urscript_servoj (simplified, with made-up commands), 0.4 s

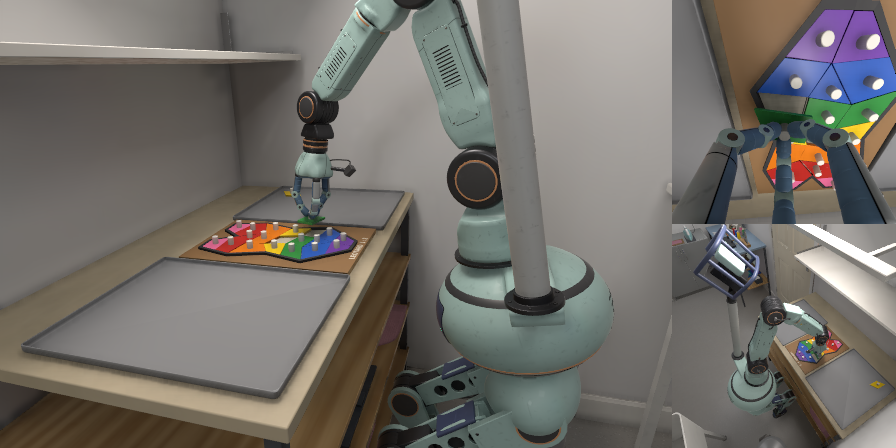R joints 17 4 124 13 38 -87, 363 -93 70, 10 6 -99, 50 86 10, 8, tips 0 -12 146, 11 6 145, -10 5 146. Torso joints 154. Base. Camera -13 917 404, 28 -90 -33, -96 -28 -4
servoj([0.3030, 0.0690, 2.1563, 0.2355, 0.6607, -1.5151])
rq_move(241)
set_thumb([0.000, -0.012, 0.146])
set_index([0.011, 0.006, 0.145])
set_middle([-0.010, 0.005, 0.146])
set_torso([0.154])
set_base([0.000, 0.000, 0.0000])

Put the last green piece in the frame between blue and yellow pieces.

servoj([0.2969, 0.0912, 2.1900, 0.2599, 0.6142, -1.5407])
rq_move(255)
set_thumb([0.000, -0.002, 0.141])
set_index([-0.001, -0.001, 0.138])
set_middle([0.003, -0.003, 0.138])
set_base([0.000, 0.000, -0.0002])
